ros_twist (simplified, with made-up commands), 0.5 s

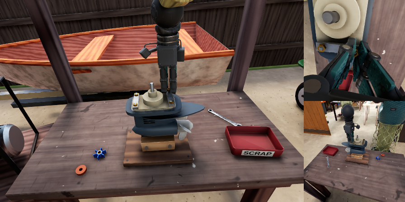R 740 -267 264, 0 0 -100, 100 3 0, 8. Base. Camera 236 -331 553, 80 20 -56, 20 -98 -7

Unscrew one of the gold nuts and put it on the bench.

twist: {linear: {x: 0.001, y: -0.001, z: 0.005}, angular: {x: 0.00, y: 0.00, z: 1.84}}
gripper: {position: 0.000}
cmd_vel: {linear: {x: 0.000, y: 0.000}, angular: {z: 0.000}}
